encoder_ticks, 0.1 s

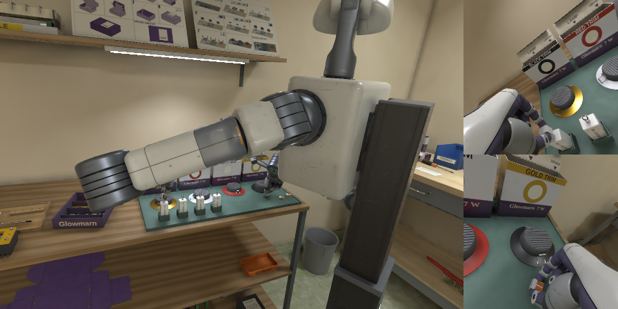R joints -16 14 -13 125 -27 -94 86, 375 -284 24, 16 6 -99, 35 -94 0, 4, tips 15 33 124, 16 59 125, 6 44 72, -10 40 64, -21 39 58. L joints 58 54 -84 116 23 -54 65, 534 168 117, 14 -4 -99, -95 26 -15, 0, tips 15 -36 124, 16 -57 125, 6 -44 71, -10 -40 63, -21 -40 57. Torso joints 790. Camera -190 697 564, 60 -74 -31, -76 -64 7
1864,2213,1897,3469,1743,978,3029,4,15,33,124,16,59,125,6,44,72,-10,40,64,-21,39,58,2702,2665,1094,3370,2308,1433,2788,0,15,-36,124,16,-57,125,6,-44,71,-10,-40,63,-21,-40,57,790

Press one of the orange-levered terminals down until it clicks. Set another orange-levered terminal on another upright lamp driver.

1868,2212,1898,3479,1744,967,3022,0,16,48,120,18,45,121,6,44,69,-10,40,61,-20,40,56,2707,2670,1090,3367,2320,1455,2767,0,16,-50,119,18,-44,120,6,-44,69,-10,-40,60,-20,-40,55,790
